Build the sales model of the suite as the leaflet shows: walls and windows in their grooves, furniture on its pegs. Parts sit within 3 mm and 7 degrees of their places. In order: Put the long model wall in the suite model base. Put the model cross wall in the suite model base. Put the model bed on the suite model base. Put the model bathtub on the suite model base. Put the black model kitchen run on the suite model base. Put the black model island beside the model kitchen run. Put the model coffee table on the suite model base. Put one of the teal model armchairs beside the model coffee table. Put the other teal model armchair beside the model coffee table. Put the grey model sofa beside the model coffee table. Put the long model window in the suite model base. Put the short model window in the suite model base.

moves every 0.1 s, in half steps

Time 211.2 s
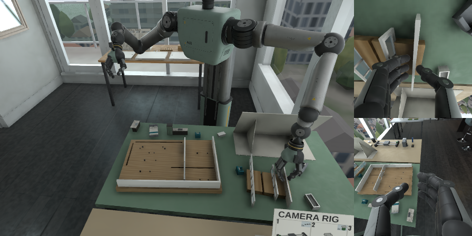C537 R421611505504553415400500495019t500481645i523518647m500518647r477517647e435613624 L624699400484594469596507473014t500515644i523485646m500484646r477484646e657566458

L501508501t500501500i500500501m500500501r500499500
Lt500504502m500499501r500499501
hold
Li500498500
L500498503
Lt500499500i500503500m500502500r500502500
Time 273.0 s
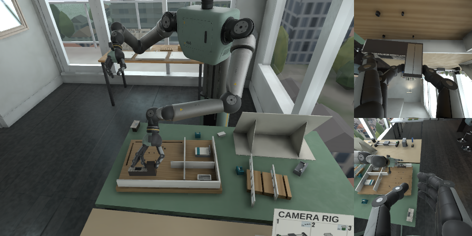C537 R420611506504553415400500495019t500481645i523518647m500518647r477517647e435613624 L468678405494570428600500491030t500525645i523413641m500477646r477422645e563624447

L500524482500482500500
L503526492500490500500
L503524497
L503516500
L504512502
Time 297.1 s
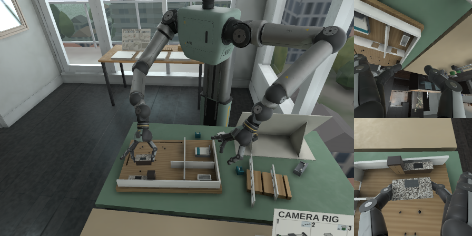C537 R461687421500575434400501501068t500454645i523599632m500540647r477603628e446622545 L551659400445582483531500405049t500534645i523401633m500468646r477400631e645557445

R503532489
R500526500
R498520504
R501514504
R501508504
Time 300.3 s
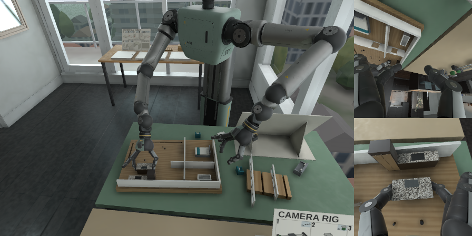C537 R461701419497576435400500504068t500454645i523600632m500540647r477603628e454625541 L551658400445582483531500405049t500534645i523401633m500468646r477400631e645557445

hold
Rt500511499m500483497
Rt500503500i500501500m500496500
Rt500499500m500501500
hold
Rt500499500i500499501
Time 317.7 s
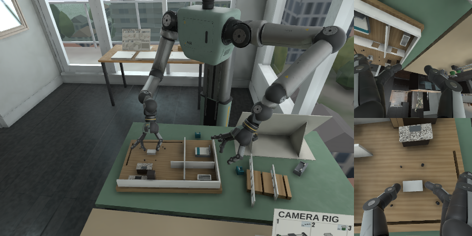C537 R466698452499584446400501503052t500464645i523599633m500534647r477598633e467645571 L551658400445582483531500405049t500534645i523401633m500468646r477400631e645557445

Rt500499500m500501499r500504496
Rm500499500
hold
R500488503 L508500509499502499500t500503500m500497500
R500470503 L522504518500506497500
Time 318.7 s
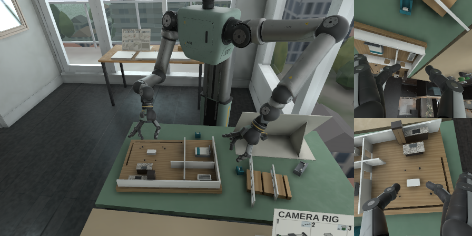C537 R464681456503582442401508507056t500463645i523598633m500536647r477600632e471647573 L564666410450586490520500402054t500537645i523401633m500465646r477400631e644548446

R455442581484516482500 L560568548502516490500
R452456587484516485500 L549576539500512492500
R450466591486516488500 L537582532502510493500
R450474594488514492500e478492601 L524576521500506494500
R451480595488512495500e479484611 L514562512
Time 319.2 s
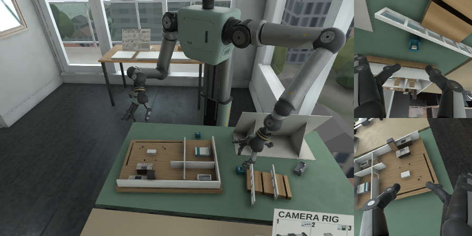C537 R450667480503571430405524520056t500463645i523598633m500536647r477600632e472648593 L578688420456590497507501400054t500537645i523401633m500465646r477400631e646560445

R454482598490512498500 L504544507
R457486598492512500500 L500528506
R462490599493510501500 L500518503500500500500
R465494599494508505500 L501514501
R466496603495506507500 L501510501
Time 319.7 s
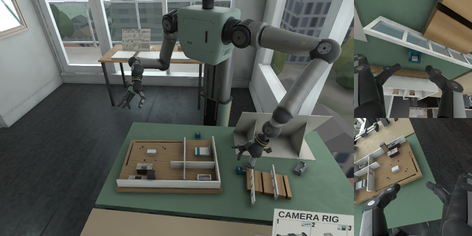C537 R439663504496566425407525528056t500463645i523598633m500536647r477600632e477643620 L578697421456590497507500400054t500537645i523401633m500465646r477400631e647569446

R469498603498504507500 L500504503
R473498605500504508500e552472569
R478502606500504508500
R485502605501502510500
R489502607504498513500
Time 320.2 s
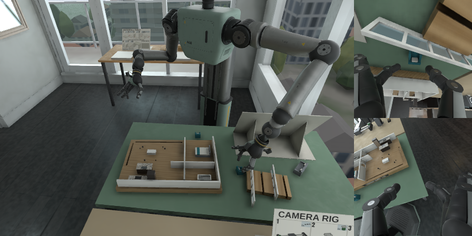C537 R432663533488565425407519531056t500463645i523598633m500536647r477600632e491634639 L578698421456590497507500400054t500537645i523401633m500465646r477400631e647570446

R493502606506496513500
R500502605509492513500
R508496598509490513500
R511488584509490510500
R514484563510490508500
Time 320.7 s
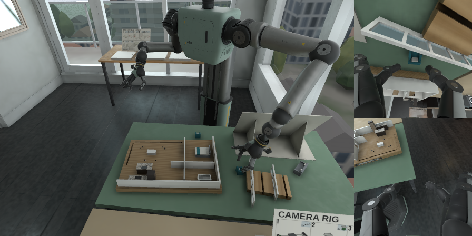C537 R432662563484569429403504525056t500463645i523598633m500536647r477600632e504622652 L578698421456590497507500400054t500537645i523401633m500465646r477400631e647570446

R512482540508492506500
R506486522
R502494509
hold
hold
hold
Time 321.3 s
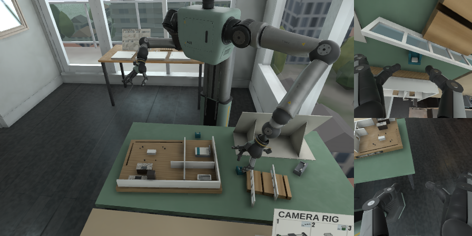C537 R434660568485571431402500522056t500463645i523598633m500536647r477600632e506618655 L578698421456590497507500400054t500537645i523401633m500465646r477400631e647570446

hold
hold
R499502501
hold
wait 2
L496510498t500497500m500503500r500498498
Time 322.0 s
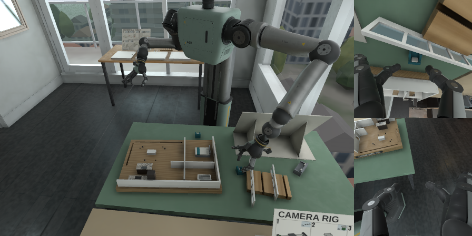C537 R434660568485571431402500522056t500463645i523598633m500536647r477600632e506619655 L578698421456590497507500400054t500537645i523401633m500465646r477400631e647570446

L493520495t500495500m500504500
L494530497m500505500
L497536500499502499500t500498500m500503500
L500532503t500493499i500498498m500511498r500499499
L500520503t500499500i500496496m500501500r500497497
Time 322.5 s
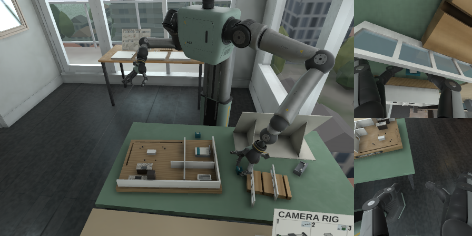C537 R434660568485571431402500522056t500463645i523598633m500536647r477600632e506619655 L577706420456590497506500400043t500532645i523402633m500471646r477401632e646580447

Lt500493499i500497497m500508499r500498498
Lt500501500m500496501r500496496
L500498500r500497498
hold
Lt500499501i500495495m500501501r500497497
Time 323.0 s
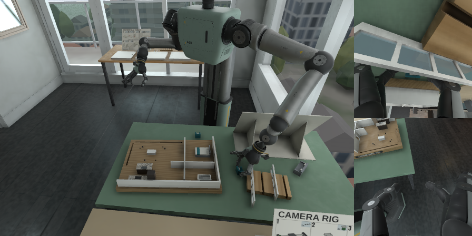C537 R434660568485571431402500522056t500463645i523598633m500536647r477600632e506619655 L577707420457590497506500400041t500530644i523403634m500471646r477400631e646581448

Lt500495500m500506500
L500498503t500491500m500510500
Lt500489500m500510500r500499499
Lt500496499i500496496m500506498r500500501
Lt500492497i500498498m500514495r500505504
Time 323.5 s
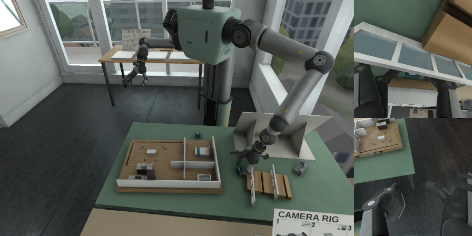C537 R434660568485571431402500522056t500463645i523598633m500536647r477600632e506619655 L577707420457590497506500400029t500525645i523402633m500478647r477397629e646581448

Lt500487495i500501501m500523490r500506505
Lt500485495i500504503m500523491r500508507
Lt500484495i500505504m500524491r500505504
Li500505504r500504503
Li500505503
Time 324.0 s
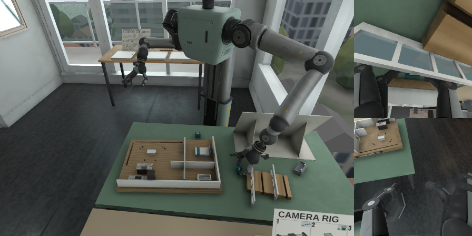C537 R434660568485571431402500522056t500463645i523598633m500536647r477600632e506619655 L577707420457590497506500400027t500524645i523408638m500479646r477408638e646581448

Li500503502r500503502
Li500503502
Li500504503
hold
L500498500i500501500r500502501
Li500498499
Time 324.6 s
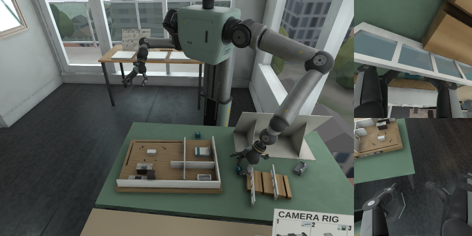C537 R434660568485571431402500522056t500463645i523598633m500536647r477600632e506619655 L577707420457590497506500400027t500524645i523414642m500479646r477411640e646581448

hold
L499500501r500503502
hold
hold
Li500496498r500496497
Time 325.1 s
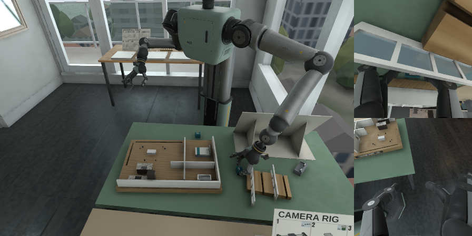C537 R434660568485571431402500522056t500463645i523598633m500536647r477600632e506619655 L577707420457590497506500400027t500524645i523413641m500479646r477415643e646581448

Lr500494496
Li500497498r500494496
Li500495496r500492495
Li500495496r500493495
hold
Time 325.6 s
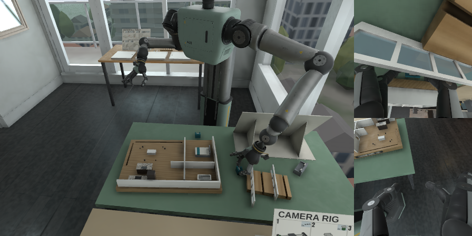C537 R434660568485571431402500522056t500463645i523598633m500536647r477600632e506619655 L577707420457590497506500400027t500524645i523409638m500479646r477406636e646581448

Li500496497r500496496
hold
hold
L500480500
L497460500
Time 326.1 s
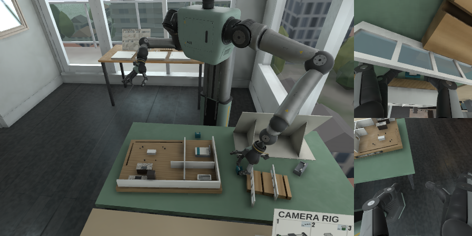C537 R434660568485571431402500522056t500463645i523598633m500536647r477600632e506619655 L577706420457590497506500400027t500524645i523408638m500479646r477402633e646580447

L486442505500502500500
L470432511500504500500
L447432516500510500500
L425440522500514500500
L414450527503516500500
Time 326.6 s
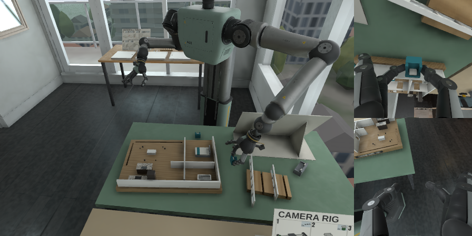C537 R434660568485571431402500522056t500463645i523598633m500536647r477600632e506619655 L566689423457590500499499400027t500524645i523407637m500479646r477402632e646570445

L409458528503518500500
L405466529500518500500
L402472532500518500500
L402476532501520501500
L402480532501520501500
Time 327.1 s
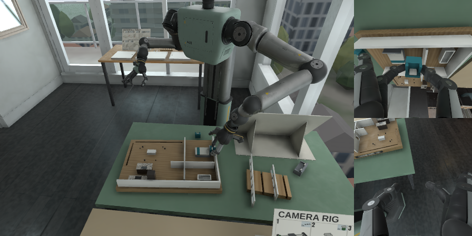C537 R434660568485571431402500522056t500463645i523598633m500536647r477600632e506619655 L543680431457590507484500401027t500524645i523407637m500479646r477402632e639590444

L401482530501518499500
L399484532501518499500
L401488530500520500500
L405492532500520500500
L402492535500518500500e397530475
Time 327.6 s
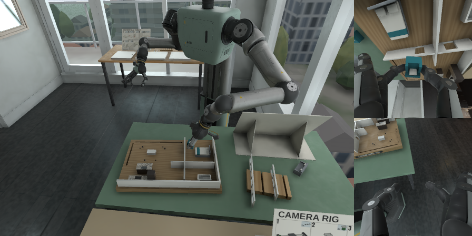C537 R434660568485571431402500522056t500463645i523598633m500536647r477600632e506619655 L516676439459590515466500406027t500524645i523407637m500479646r477402632e615610439

L402494532500518500500e398510471
L402496529500520500500e395498473
L402500532500520500500e394490478
L404502530500518500500e395488485
L404504530500518500500e394496496
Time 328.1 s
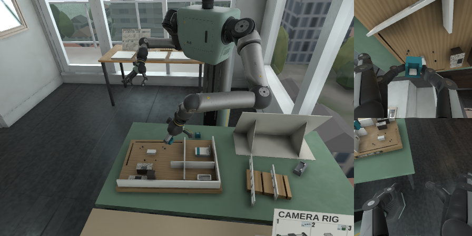C537 R434660568485571431402501522056t500463645i523598633m500536647r477600632e506618655 L486676448463590524447501415027t500524645i523407637m500479646r477402632e585609433

L406506531499518501500
L405510532499518501500
L406514531500518500500
L408520529500518500500
L414528527499518501500
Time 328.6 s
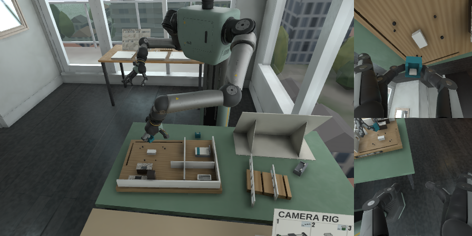C537 R433660568485571431402501522056t500463645i523598633m500536647r477600632e506619655 L462679456468590529434501425027t500524645i523407637m500479646r477402632e555609438

L427534523499514501500
L451538514499510501500
L473540509
L494534503
L504528502
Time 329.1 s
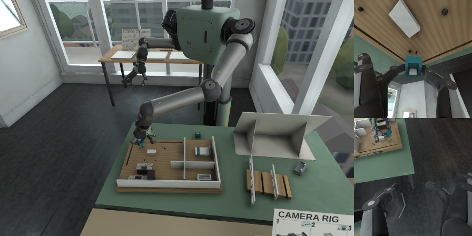C537 R433660569485571431402501522056t500463645i523598633m500536647r477600632e506619655 L446690461471590532427501432027t500524645i523407637m500479646r477402632e539608447

L504520499
L503514500
L503508500
R503498500 L503504500
L503502500
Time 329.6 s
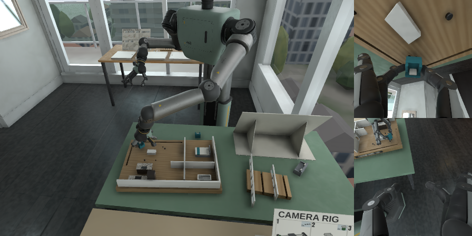C537 R433660569485571431402501522056t500463645i523598633m500536647r477600632e506619655 L446694461470590532427500431027t500524645i523407637m500479646r477402632e538609449

hold
hold
hold
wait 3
L506498500
hold
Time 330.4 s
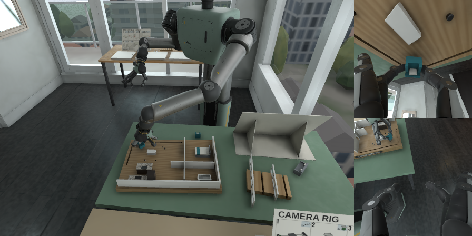C537 R433660568485571431402501522056t500463645i523598633m500536647r477600632e506619655 L447695461470590532427500431027t500524645i523407637m500479646r477402632e539609449

hold
hold
L504500502500502500500
L503502506501506501500
L501506507501506501500
L501508504
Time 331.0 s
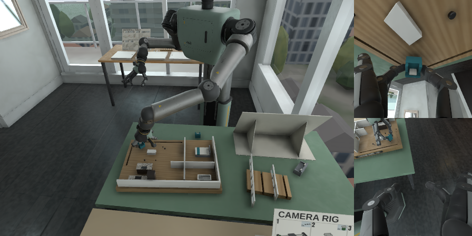C537 R434660568485571431402501522056t500463645i523598633m500536647r477600632e506619655 L447695462471590533426500433027t500524645i523407637m500479646r477402632e538609449

L503508500
L503508500
L504508502
L504508502
L504508502
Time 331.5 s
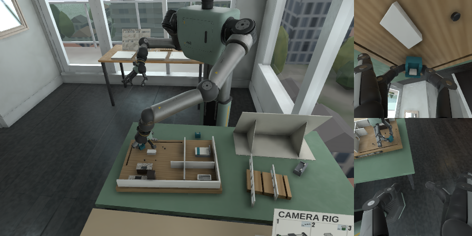C537 R433660568485571431402501522056t500463645i523598633m500536647r477600632e506619655 L447698462471590533425500434027t500524645i523407637m500479646r477402632e537610451

hold
L506502500
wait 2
Lt500489497m500517494r500497498
Lt500497499i500499499m500505499r500499499
Lt500501500i500499500m500499500r500501500
Lr500502501
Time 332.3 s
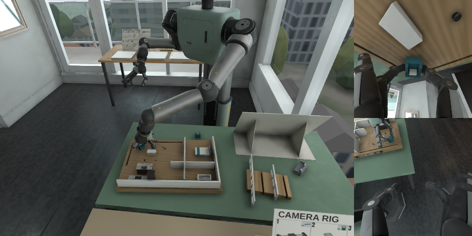C537 R434660568485571431402501522056t500463645i523598633m500536647r477600632e506619655 L447699462471590533425500434029t500525645i523408638m500478646r477401632e537610451

Lt500501500i500499499
Lm500499500
Lt500503500i500502501m500497500
Lt500507500i500497498m500492500r500498499
Lt500509500i500493495
Lt500505500i500492494r500498499
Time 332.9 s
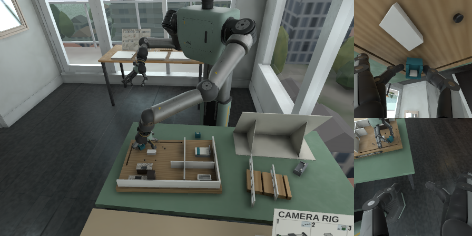C537 R434660568485571431402501522056t500463645i523598633m500536647r477600632e506619655 L447699462471590533425500434039t500530645i523406636m500473647r477401631e537610451

Lt500502500i500494495r500497498
hold
hold
L503496500i500499498
hold
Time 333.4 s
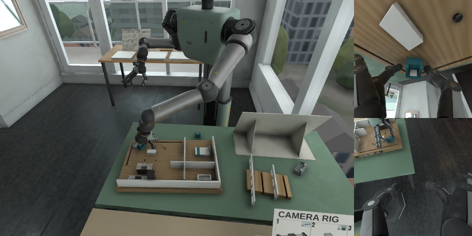C537 R434660568485571431402501522056t500463645i523598633m500536647r477600632e506619655 L447699462471590533425500434046t500533645i523399631m500469646r477397629e537610451

Li500499499
L503496500i500496496
L503488500i500496496
L503480500
L503474500i500496496
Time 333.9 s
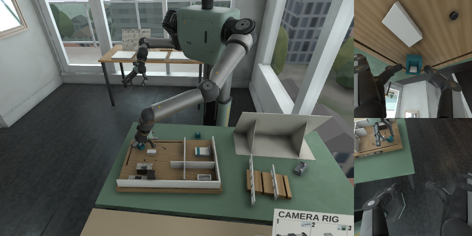C537 R433660568485571431402501522056t500463645i523598633m500536647r477600632e506619655 L447696462471590533425500434046t500533645i523401632m500469646r477397629e537610450

L503474500i500496496e503498497
hold
L504496502
hold
hold
L507482502499502501500t500502500m500497500
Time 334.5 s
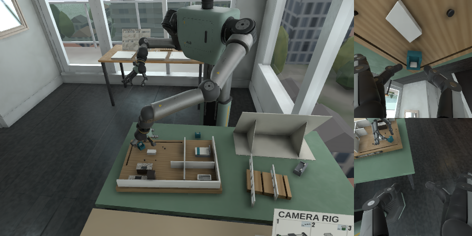C537 R433660568485571431402501522056t500463645i523598633m500536647r477600632e506618655 L447694462471590533425500434046t500533645i523401632m500469646r477397629e538610449

L514466504499504501500t500504500m500495500
L536462513500508500500
L561466523501514499500
L581474530503520500500
L588478531501524501500e565502468
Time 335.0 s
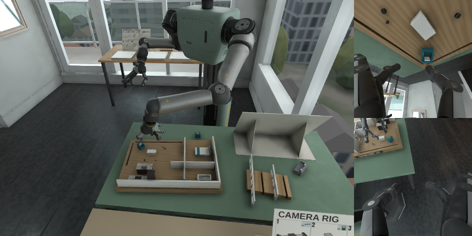C537 R434660568485571431402501522056t500463645i523598633m500536647r477600632e506618655 L459685466474590535419500442054t500537645i523401632m500465646r477397629e550610442

L595484533503524500500e567490464
L597488536501524499500e563478462
L597492536501526499500e561484469
L596494535501526499500e558482475
L596498535503526500500e555480477
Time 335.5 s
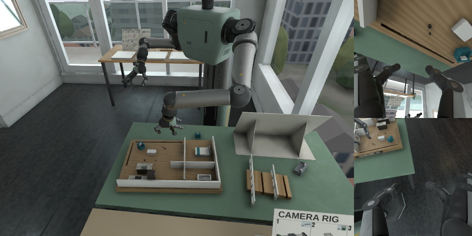C537 R434660568485571431402501522056t500463645i523598633m500536647r477600632e506619655 L482683475482590540408499460055t500537645i523401632m500465646r477397629e568607433

L597500533503524500500e556484482
L599502535501524499500e556496490
L597504536501524499500e553500496
L594508536501526499500
L594512536501526499500
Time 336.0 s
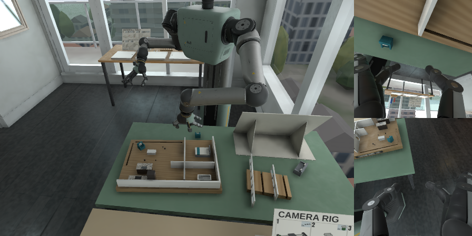C537 R434660568485571431402501522056t500463645i523598633m500536647r477600632e506619655 L509684484492590543402500482055t500537645i523401632m500465646r477397629e584605430

L585518531500522500500
L581524530500520500500
L561530523500516500500
L537532515501510499500
L518528505
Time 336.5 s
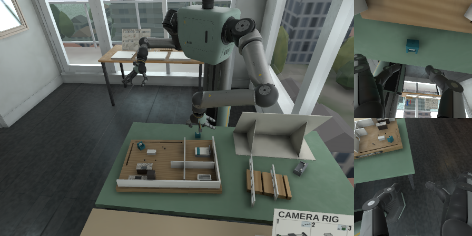C537 R434660568485571431402501522056t500463645i523598633m500536647r477600632e506619655 L529692491501590544400500501055t500537645i523401632m500465646r477397629e593607432

L506522500
L503518500
L501512501
L503508503
L501504501
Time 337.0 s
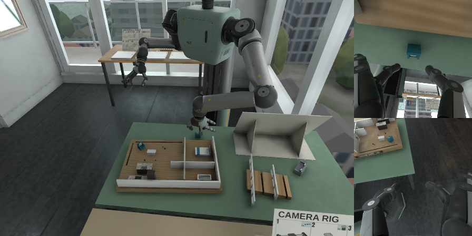C537 R434660568485571431402501522056t500463645i523598633m500536647r477600632e506619655 L530696492501590544400501501055t500537645i523401632m500465646r477397629e593609433

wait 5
L501500501
hold
hold
hold
L502510496499502501500t500497500i500497497m500503500
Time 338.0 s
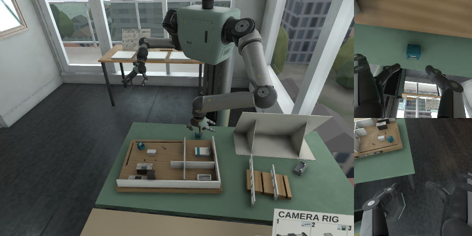C537 R434660568485571431402501522056t500463645i523598633m500536647r477600632e506619655 L530697491501590544400500501055t500537645i523401632m500465646r477397629e593609433

L503522492499504501500t500495500m500505500
L505534493
L503540497t500499500m500502500
L503534500t500493499i500498498m500510498r500502502
L503522500t500499500i500496496m500501500r500500499
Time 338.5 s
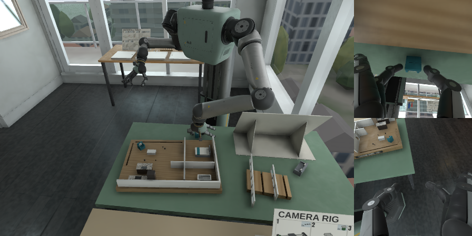C537 R434660568485571431402501522056t500463645i523598633m500536647r477600632e506619655 L530706490501590544400500503045t500533645i523402633m500470646r477398629e592612435

L501510501t500493499i500497497m500509498r500501501
Lt500501500i500493494m500497501r500499499
Lr500497497
Li500496496r500498498
Lt500499501m500501501
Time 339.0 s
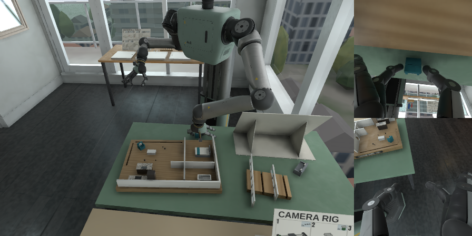C537 R434660568485571431402501522056t500463645i523598633m500536647r477600632e506619655 L530707490501590544400500503042t500531644i523398630m500471647r477399631e592613435

Lt500495500m500506500
Lt500491500i500498498m500510500
Lt500489500m500511500
Lt500495500m500505500
Lt500498499m500506498
Lt500493497i500499499m500515494r500501500
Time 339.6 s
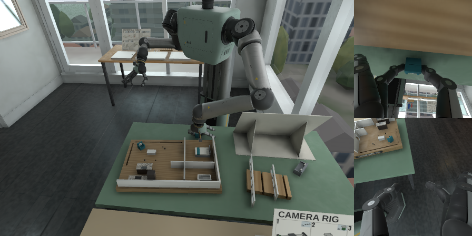C537 R434660568485571431402501522056t500463645i523598633m500536647r477600632e506619655 L530707490501590544400500503030t500525645i523401632m500477648r477400631e592613435

Lt500486495i500502502m500524490r500504503
Lt500484494i500505504m500524490r500506505
Lt500483494i500506505m500524490r500505504
Li500506504r500504503
Li500505503
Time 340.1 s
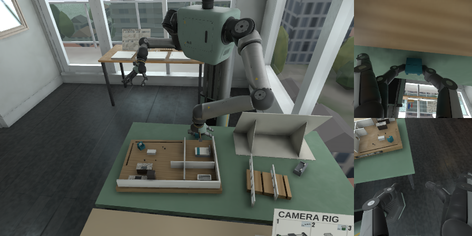C537 R434660568485571431402501522056t500463645i523598633m500536647r477600632e506619655 L530707490501590544400500503027t500524644i523408638m500479646r477408638e592613435

Li500503502r500503502
Li500496498r500497497
Li500496498r500497497
Lr500495497
Li500497497r500492494
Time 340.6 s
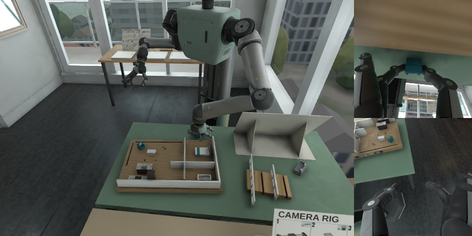C537 R434660568485571431402501522056t500463645i523598633m500536647r477600632e506619655 L530707490501590544400500503027t500524644i523410639m500479646r477407637e592613435

Li500497497r500491493
Li500496497r500494495
Li500496498r500495495
hold
hold
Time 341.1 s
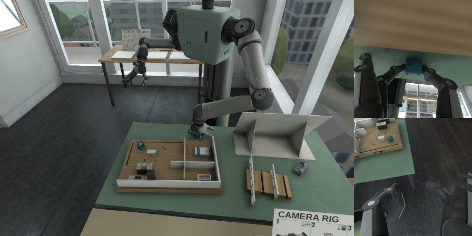C537 R434660568485571431402501522056t500463645i523598633m500536647r477600632e506619655 L530707490501590544400500503027t500524644i523410639m500479646r477399630e592613435

hold
L501480499
L500460500
L494444497500492500500
L489436494500482500500
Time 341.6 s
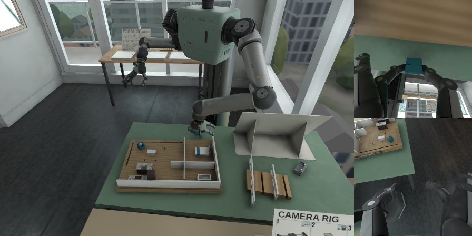C537 R434660568485571431402501522056t500463645i523598633m500536647r477600632e506619655 L529700490500590544400500500027t500524644i523408638m500479646r477397628e593610433

L482442489500474500500
L479458486500468500500
L477468486500464500500
L475474485500462500500
L475478485500462500500
